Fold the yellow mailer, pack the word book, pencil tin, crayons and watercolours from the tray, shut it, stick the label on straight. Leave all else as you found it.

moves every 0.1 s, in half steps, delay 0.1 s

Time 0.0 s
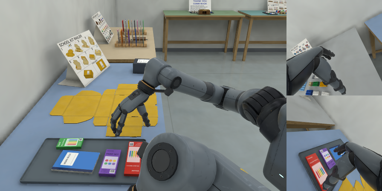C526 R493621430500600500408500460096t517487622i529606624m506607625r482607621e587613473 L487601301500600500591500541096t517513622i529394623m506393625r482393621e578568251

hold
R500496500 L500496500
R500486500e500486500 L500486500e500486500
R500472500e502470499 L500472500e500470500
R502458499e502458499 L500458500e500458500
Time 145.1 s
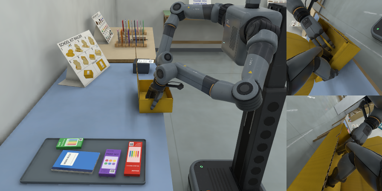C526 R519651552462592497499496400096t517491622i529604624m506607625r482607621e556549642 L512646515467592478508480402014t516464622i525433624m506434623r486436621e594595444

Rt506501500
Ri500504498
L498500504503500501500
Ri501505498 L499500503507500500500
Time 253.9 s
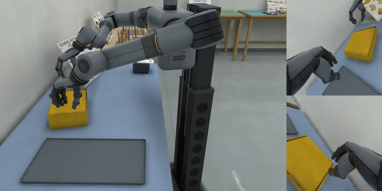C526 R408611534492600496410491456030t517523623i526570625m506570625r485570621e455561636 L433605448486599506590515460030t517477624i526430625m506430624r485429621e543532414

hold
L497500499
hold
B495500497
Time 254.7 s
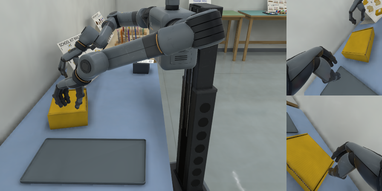C526 R412611538493600497409492458030t517523623i526570625m506570625r485570621e462561639 L436606451488599506590514458030t517477624i526430625m506430625r485429621e545532415

B451501469
R504498502 B444502466
L502500499 B439502462
B435502461
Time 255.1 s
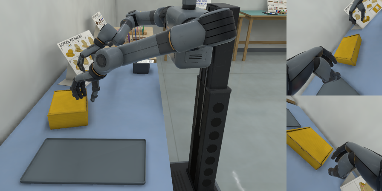C526 R434611554492600497406492467030t517523623i526570625m506570625r485570621e493561650 L449605465488599507585514450030t517477624i526430625m506430625r485429621e554532419

B433502460
B432503458
R500500500 B432503458
B434503460
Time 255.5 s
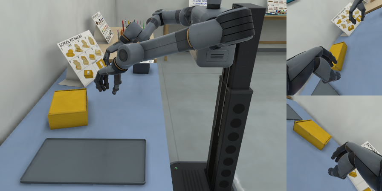C526 R465611572492600498403492479030t517523623i526570625m506570625r485570621e535561660 L469605482489599509578514439030t517477624i526430625m506430625r485429621e567532423

B439502464
B443502466
B449502470
B457501473
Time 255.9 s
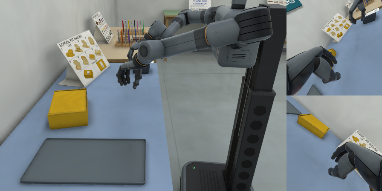C526 R496611585491600499401491490030t517523623i526570625m506570625r485570621e576561664 L490605495490599510571514431030t517477624i526430625m506430625r485429621e580532425

B465501480
R494502499 B474501485
R493502497 L496502498 B484501491
B494500498
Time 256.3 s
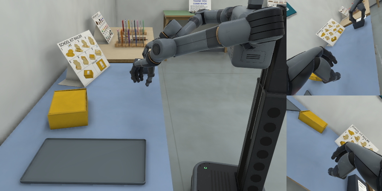C526 R515610591491600500400491497030t517523623i526570625m506570625r485570621e600561665 L503605502491599511566514426030t517477624i526430625m506430625r485429621e587532426

hold
hold
hold
hold
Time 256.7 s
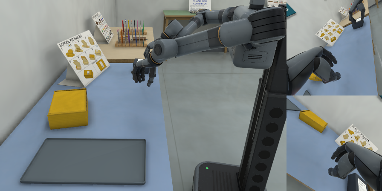C526 R516611591492600500400492497030t517523623i526570625m506570625r485570621e601561664 L503605501491599511566514426030t517477624i526430625m506430625r485429621e589532426

hold
hold
hold
hold
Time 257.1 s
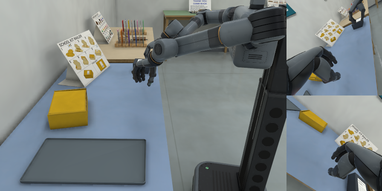C526 R516611591492600500400492498030t517523623i526570625m506570625r485570621e602561664 L504605502491599511566514426030t517477624i526430625m506430625r485429621e589532426

hold
R513494554499502510500
R524488608501504521500
R530484630501504523500
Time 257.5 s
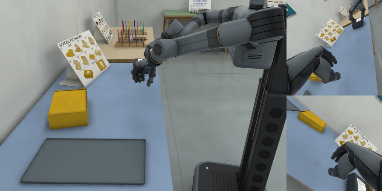C526 R516610595489599500401489498030t517523623i526570625m506570625r485570621e606560666 L503605502491599511566514426030t517477624i526430625m506430625r485429621e589532426

R530486633501504523500
R527486628501506523500
R524486624501506523500
R522488616501504521500
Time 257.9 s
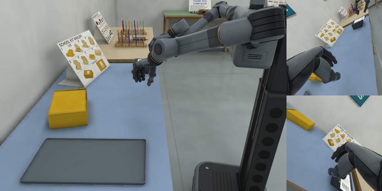C526 R522607623471596501404471502030t517523623i526570625m506570625r485570621e633548672 L504605502491599511565514426030t517477624i526430625m506430625r485429621e589532426

R522490609501504521500
R522492598501504516500
R519496578500502512500
R513494570500502512500
